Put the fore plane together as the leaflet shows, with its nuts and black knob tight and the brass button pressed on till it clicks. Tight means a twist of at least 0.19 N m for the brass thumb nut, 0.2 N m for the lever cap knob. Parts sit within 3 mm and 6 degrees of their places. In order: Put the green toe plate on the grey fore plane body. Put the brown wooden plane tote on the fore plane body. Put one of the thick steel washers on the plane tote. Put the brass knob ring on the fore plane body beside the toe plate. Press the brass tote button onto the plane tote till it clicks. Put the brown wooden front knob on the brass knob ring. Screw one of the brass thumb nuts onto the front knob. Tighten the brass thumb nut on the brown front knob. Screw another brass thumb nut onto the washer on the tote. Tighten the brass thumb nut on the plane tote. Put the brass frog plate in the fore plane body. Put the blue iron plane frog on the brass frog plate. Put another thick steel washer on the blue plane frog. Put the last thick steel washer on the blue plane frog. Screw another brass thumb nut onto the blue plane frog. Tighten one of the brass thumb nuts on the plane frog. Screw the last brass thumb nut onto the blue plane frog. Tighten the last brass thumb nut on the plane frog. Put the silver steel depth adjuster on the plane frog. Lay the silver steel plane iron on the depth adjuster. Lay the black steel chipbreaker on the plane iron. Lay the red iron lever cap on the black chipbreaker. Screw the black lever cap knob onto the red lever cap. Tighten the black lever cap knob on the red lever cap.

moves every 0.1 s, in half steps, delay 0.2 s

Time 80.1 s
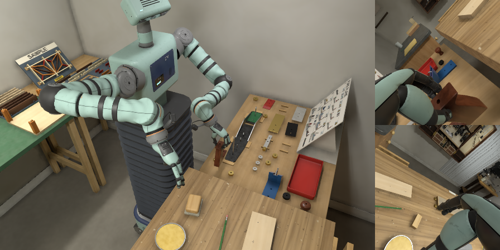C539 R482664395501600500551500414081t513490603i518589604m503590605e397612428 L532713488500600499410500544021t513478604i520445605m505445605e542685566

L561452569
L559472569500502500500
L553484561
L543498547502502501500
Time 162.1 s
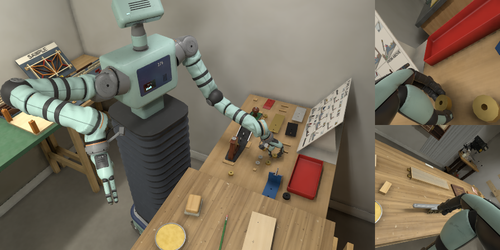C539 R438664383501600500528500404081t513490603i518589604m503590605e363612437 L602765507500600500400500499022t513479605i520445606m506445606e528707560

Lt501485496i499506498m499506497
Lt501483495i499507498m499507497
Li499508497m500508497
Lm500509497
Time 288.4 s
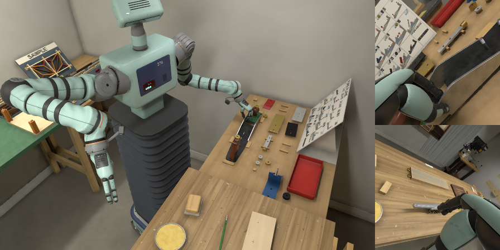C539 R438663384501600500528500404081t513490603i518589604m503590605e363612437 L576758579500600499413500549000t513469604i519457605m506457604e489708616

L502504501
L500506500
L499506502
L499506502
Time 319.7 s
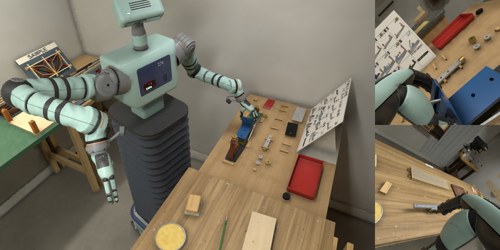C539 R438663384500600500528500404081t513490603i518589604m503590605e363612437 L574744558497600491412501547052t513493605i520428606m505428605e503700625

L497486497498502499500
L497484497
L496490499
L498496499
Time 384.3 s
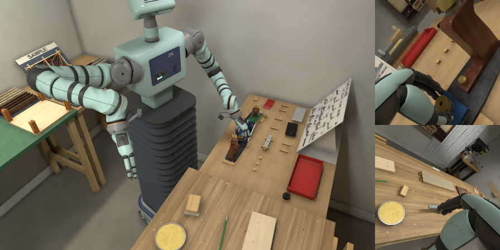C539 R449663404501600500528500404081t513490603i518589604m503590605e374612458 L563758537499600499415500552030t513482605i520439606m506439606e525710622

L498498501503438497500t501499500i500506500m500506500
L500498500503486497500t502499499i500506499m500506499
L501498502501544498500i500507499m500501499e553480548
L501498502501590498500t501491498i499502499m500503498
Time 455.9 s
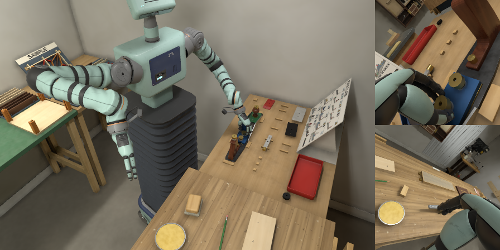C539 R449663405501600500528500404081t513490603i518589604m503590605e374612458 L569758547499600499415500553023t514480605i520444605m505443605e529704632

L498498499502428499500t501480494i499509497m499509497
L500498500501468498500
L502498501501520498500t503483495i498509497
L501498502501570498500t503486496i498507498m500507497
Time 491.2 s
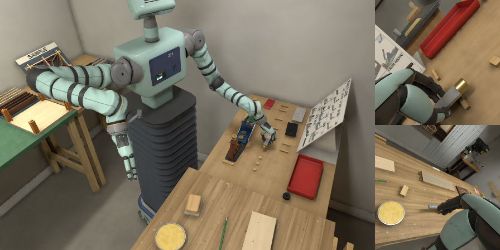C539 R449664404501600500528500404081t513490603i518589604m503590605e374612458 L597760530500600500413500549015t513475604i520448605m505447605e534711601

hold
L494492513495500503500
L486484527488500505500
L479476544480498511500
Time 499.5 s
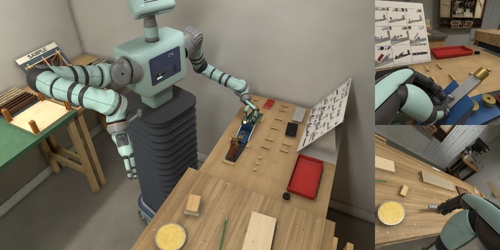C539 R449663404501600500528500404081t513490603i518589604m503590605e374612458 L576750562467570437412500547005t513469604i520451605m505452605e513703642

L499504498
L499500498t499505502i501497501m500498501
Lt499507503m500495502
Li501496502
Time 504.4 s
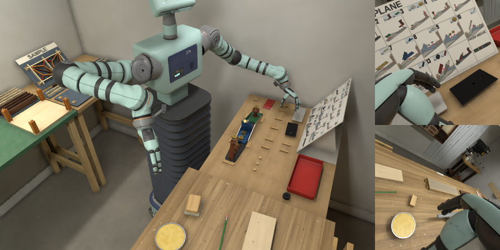C539 R468663409500600500527500404081t513490603i518589604m503590605e393612463 L643748586484594472412499548068t513501604i520421606m505420606e566691640

L555518518531500480500
L542518514523500484500
L530518511518500488500
L519516507512500493500
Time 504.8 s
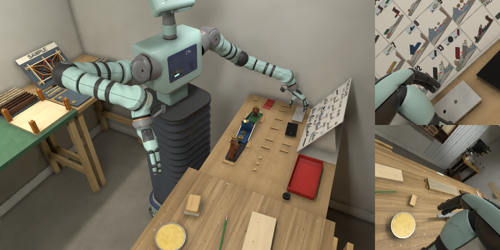C539 R467664409501600500527500404081t513490603i518589604m503590605e393612463 L656753591497600494413500549068t513501604i520421606m505420606e573690632

L507512504
L499506502
hold
hold
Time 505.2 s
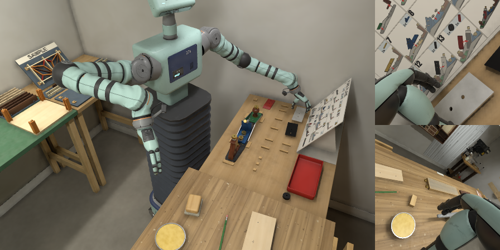C539 R467663409500600500527500404081t513490603i518589604m503590605e393612463 L659756592500600500413500549068t513501604i520421606m505420606e574690629

hold
hold
L498498499
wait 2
L500496500
hold
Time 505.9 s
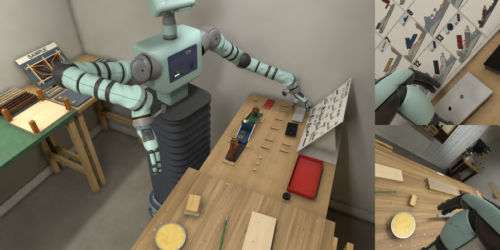C539 R467663409500600500527500404081t513490603i518589604m503590605e393612463 L659756592500600500413500549068t513501604i520421606m505420606e574690629

hold
L503514503501502498500
L507530504
L503528503
L500522500
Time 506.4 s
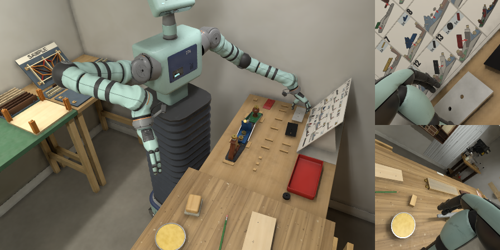C539 R467663409501600500527500404081t513490603i518589604m503590605e393612463 L660760592501600500413501549068t513501604i520421606m505420606e575691626

L500514500
L499506502
hold
hold
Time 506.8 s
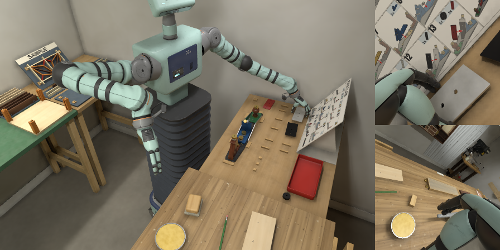C539 R467664409500600500527500404081t513490603i518589604m503590605e393612463 L660764592501600500413501549068t513501604i520421606m505420606e576692623

Lt500497500i500501500m500502500
Lt500495500i500504500m500504500
Lt500495500m500504500
Lt500495500i500504500m500505500
Lt500495500i500504500m500505500
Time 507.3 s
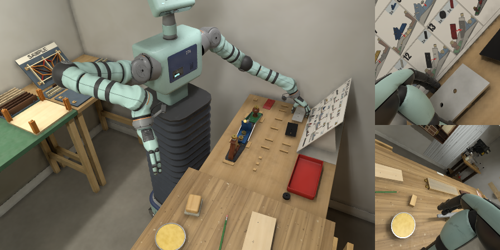C539 R467663409500600500527500404081t513490603i518589604m503590605e393612463 L660764592501600500413501549063t513498604i520423606m505422606e576692623

Lt500495500i500504500m500505500
Lt499500500i500504500m500505500
Lt500498500i500499500m500501500
Lt500493500i500501500m500503499
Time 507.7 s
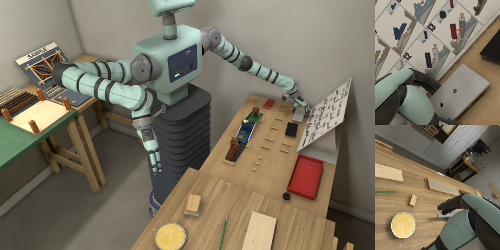C539 R467663409500600500527500404081t513490603i518589604m503590605e393612463 L660764592501600500413501549055t513494604i520427606m505427605e576692623

Lt501488500i500503500m500504499
Lt501487500i500505500m500505499
Lm500506499
hold
Li499505500
hold
Lt500486499i499506500m500507499
Lt501478497i499510499m500511498
Lt501476496i499511499m500512498
L499494502t501475496i500512499
L499490502m499513498
L498486499
L498482501
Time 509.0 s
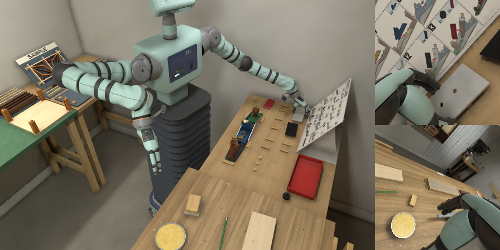C539 R468663409500600500527500404081t513490603i518589604m503590605e393612463 L660764592501600500413501549052t513493605i520428605m506428605e576692623

hold
L498490501
hold
hold
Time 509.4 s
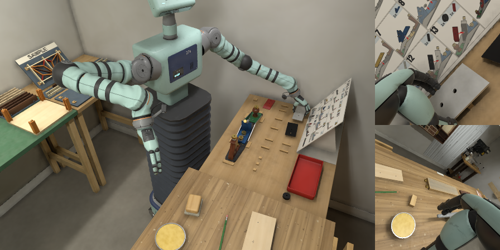C539 R467663409500600500527500404081t513490603i518589604m503590605e393612463 L660762592501600500413501549052t513493605i520428605m505428605e575691624

L499484502498500499500
L499472502498500501500
L498464501495500503500
L498456501495500503500
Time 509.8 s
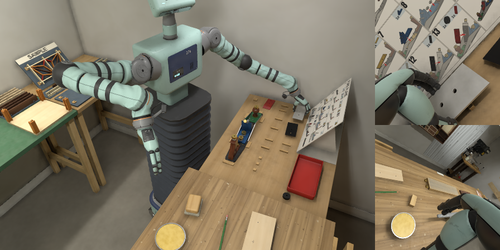C539 R468663409500600500527500404081t513490603i518589604m503590605e393612463 L660758592500600499413501549052t513493605i520428605m505428605e575691626

L499440504493500504500
L497424503488500507500
L493406502483500510500
L484394499480500511500
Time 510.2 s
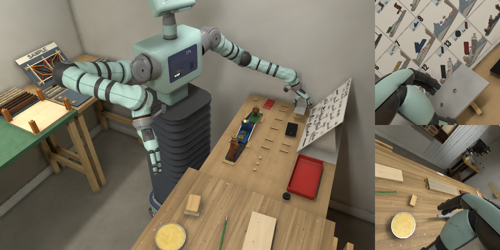C539 R468663409500600500527500404081t513490603i518589604m503590605e393612463 L660747592497600493413501549052t513493605i520428605m505428605e575687632

L452404493478500512500
L421424484475500516500
L398454479475500516500
L384480476478500512500e435512554
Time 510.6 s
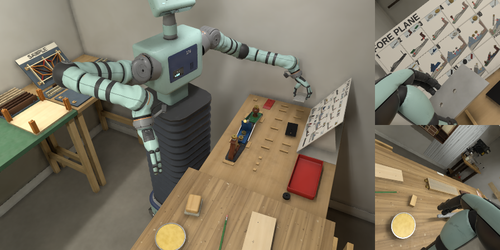C539 R468663409500600500527500404081t513490603i518589604m503590605e393612463 L650728590489597477413501549052t512493605i520428605m505428605e571681646

L381494473480500513500
L381498473480500513500
L381498473480500513500
L383498471478500512500
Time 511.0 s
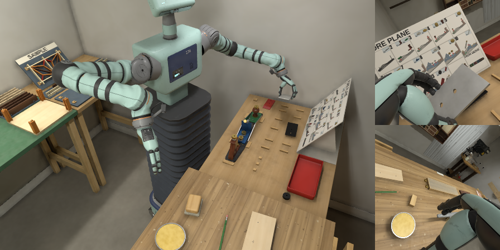C539 R467663409500600500527500404081t513490603i518589604m503590605e393612463 L621726582480590461412501548052t512493605i520428605m505428605e556683656

L385500472478500512500e422524519
L389504475480500513500e420526513
L402516479480500513500e424526503
L418532481480502513500
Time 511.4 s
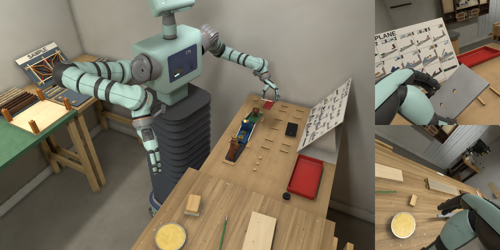C539 R467663409500600500527500404081t513490603i518589604m503590605e393612463 L600726576475582449412502547052t512493605i520428605m505428605e538688661

L449548488482502512500
L481556495487500509500t503476496i498512499m500513498
L495552495492500506500
L496542493495500503500
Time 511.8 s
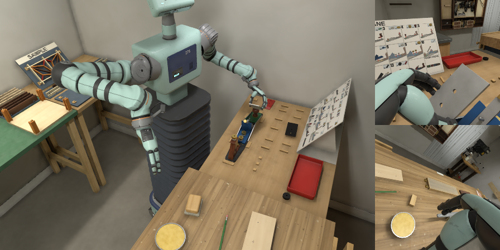C539 R467663409501600500527500404081t513490603i518589604m503590605e393612463 L588736573468573439412501547052t512493605i520428605m505428605e528694659

L496526493498500501500
L496514493
L497504495
hold
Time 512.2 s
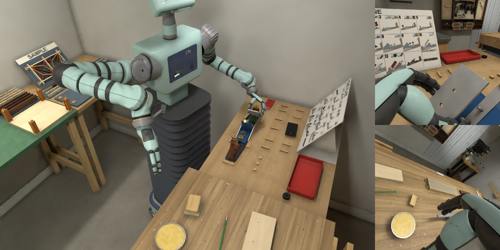C539 R467663409501600500527500404081t513490603i518589604m503590605e393612463 L587744571467571438412501547052t513493605i519428605m505428605e527697655

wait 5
L502496501
hold
hold
hold
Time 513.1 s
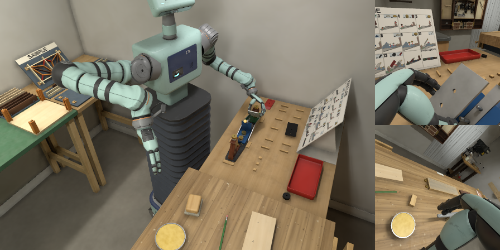C539 R467663409501600500527500404081t513490603i518589604m503590605e393612463 L587744570467571438412501547052t513493605i519428605m505428605e527697655

L489498501
L479500502501500498500
L474500503503500497500
L475502501
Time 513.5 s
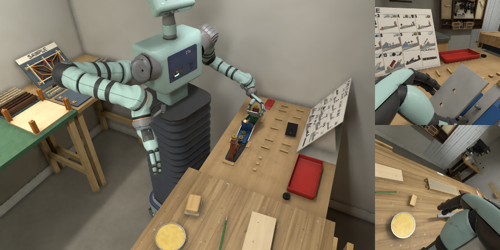C539 R467663409501600500527500404081t513490603i518589604m503590605e393612463 L584744571468572438412501547052t513493605i519428605m505428605e525697655

L481508493
L487514486t501476496i500512499e486514484
L494510490
hold
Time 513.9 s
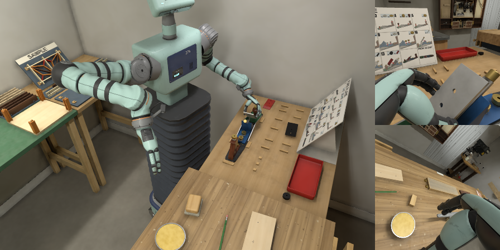C539 R467663409501600500527500404081t513490603i518589604m503590605e393612463 L580747569468572439412502547052t513493604i519428605m505428605e521698654

L500498500
hold
hold
L500498500502500499500
L501498498
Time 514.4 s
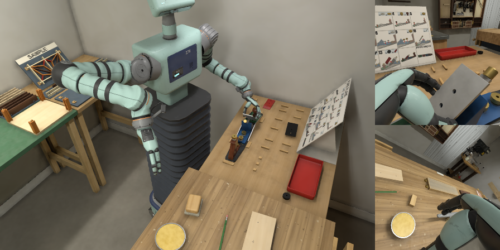C539 R467663409501600500527500404081t513490603i518589604m503590605e393612463 L580747568468572439412501547052t512493604i519428605m505428605e520699653

L499500496502498501500
L497502495
L497502495500500500500
L497502497
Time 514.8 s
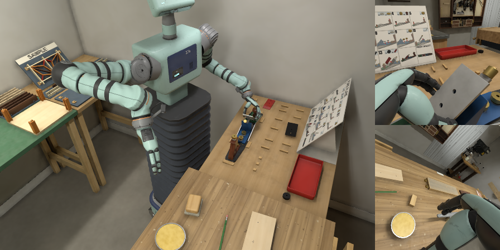C539 R467663409501600500527500404081t513490603i518589604m503590605e393612463 L580748567469574440412501547052t512493604i519428605m505428605e520700652

L499500498
hold
hold
hold
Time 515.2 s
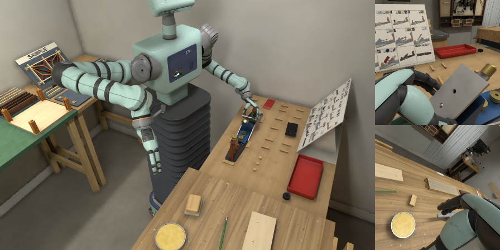C539 R467663409501600500527500404081t513490603i518589604m503590605e393612463 L579749567469574440412501547052t512493604i519428605m505428605e520700652

L502496501508504500500
L502498499514506502500
L501498496512506501500
L500498494506504500500
L499500496
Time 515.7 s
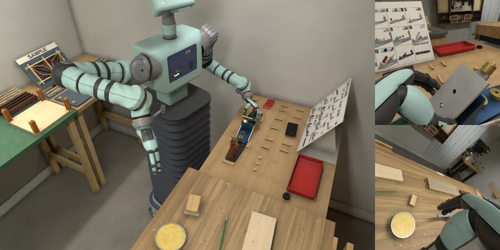C539 R467663409501600500527500404081t513490603i518589604m503590605e393612463 L579749567467577446413497549052t512493604i519428605m505428605e522700651

L499502498
L497502497497496497500
L496500499495494496500
L496500501492494498500
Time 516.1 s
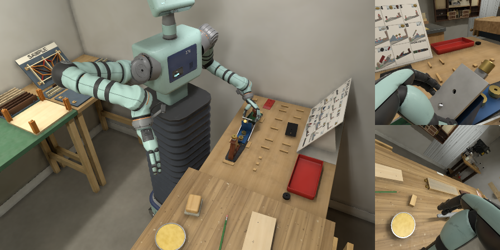C539 R467663409501600500527500404081t513490603i518589604m503590605e393612463 L579750565467578447414497550052t512493604i519428605m505428605e521701650

L498502499490496499500
L499504498491498502500
L499504498495498503500
L499504496
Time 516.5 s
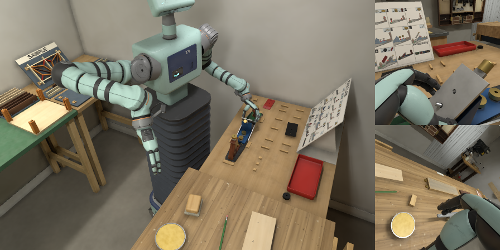C539 R467663409501600500527500404081t513490603i518589604m503590605e393612463 L578751565470574441412501547052t512493604i519428605m505428605e519701650

L497504495t503475496m500512498
L497504495
L497504495t502481498i500508500m500509499
Lt500494500i500503500m500503500
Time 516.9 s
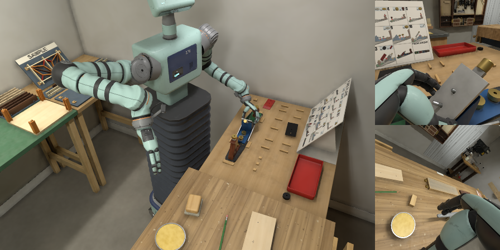C539 R467663409501600500527500404081t513490603i518589604m503590605e393612463 L578752564470574440411501546052t512493604i519428605m505428605e519702649

Lt500501500i500499500m500499500
Lt500501500i500499500m500499500
Lt500502500i500498500m500498500
Lt500502500i500498500m500498500
Lt500506500i500495500m500495500
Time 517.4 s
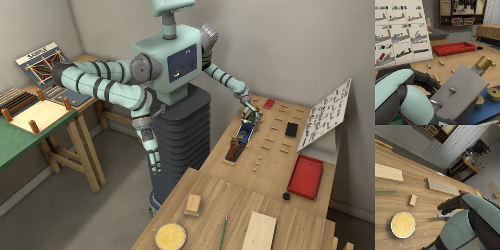C539 R467663409501600500527500404081t513490603i518589604m503590605e393612463 L577753563470574440411501546059t512496604i520425605m505425606e519703649

Li500495500m500495500
Lt501504500i500497500m500497500
Lt501501500
hold
Lt500499500
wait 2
L506488510
L511476520
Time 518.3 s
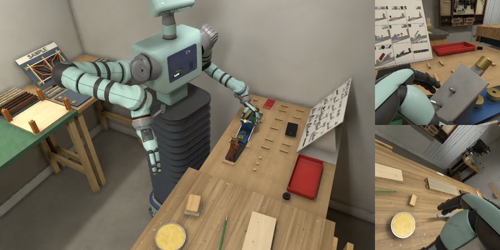C539 R467663409501600500527500404081t513490603i518589604m503590605e393612463 L577753563470574440411501546066t513500604i520422605m505421606e519703649

L521468527
L532464528502500499500t500501500i500499500m500499499
L551472512512500493500e533498501
L573484494522498488500m500499500e548516476
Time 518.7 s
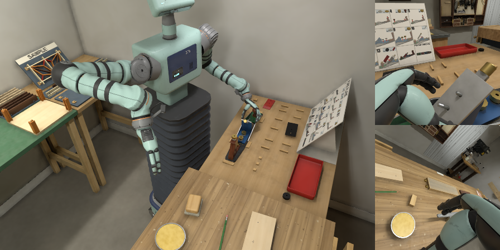C539 R467663409501600500527500404081t513490603i518589604m503590605e393612463 L582747568470575440411501546066t513500604i520421605m505421606e522699654

L595496479532496484500e567526455
L610506473536494481500e580528437
L614514470538494482500e583526428
L613518470538494482500
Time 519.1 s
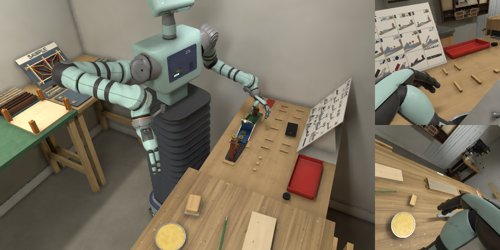C539 R467663409501600500527500404081t513490603i518589604m503590605e393612463 L602746566480588458410501544068t513501604i520421605m505420605e536703645

L601518473536496481500
L590516476534496483500
L577514478529496485500
L566512481524498488500
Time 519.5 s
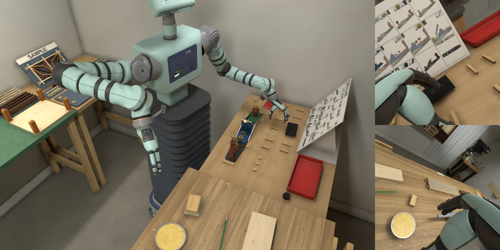C539 R467664409500600500527500404081t513490603i518589604m503590605e393612463 L625751561492598483409500541068t513501604i520421605m505420605e554706629

L550514485519498491500
L538516490515498492500
L520516495510500494500
L508514500
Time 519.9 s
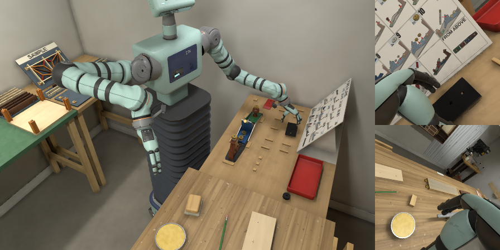C539 R467664409500600500527500404081t513490603i518589604m503590605e393612463 L638755558498600498408499540068t513501604i520421605m505420605e562705618

L502508501
hold
hold
hold
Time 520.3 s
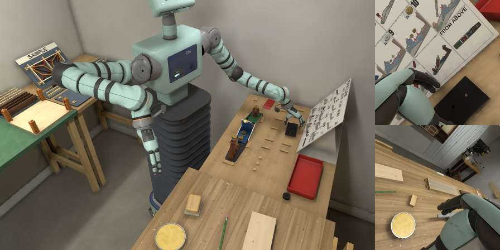C539 R467663409501600500527500404081t513490603i518589604m503590605e393612463 L639757558499600500408500540068t513501604i520421605m505420605e563704616

hold
hold
hold
L497496503
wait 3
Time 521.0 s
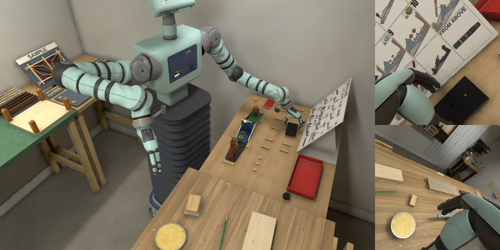C539 R467664409501600500527500404081t513490603i518589604m503590605e393612463 L638757558500600500408500540068t513501604i520421605m505420605e563705616

L499512502501500498500
L499524502
L499524502499500498500
L499520502
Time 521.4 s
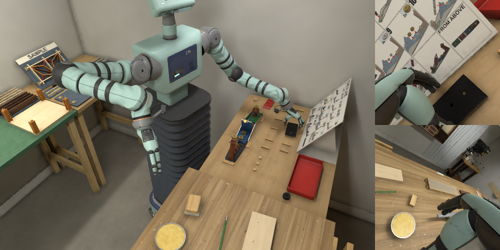C539 R467664409501600500527500404081t513490603i518589604m503590605e393612463 L639760558500600500408500540068t513501604i520421605m505420606e562705616

L499514502
L499506502
hold
hold
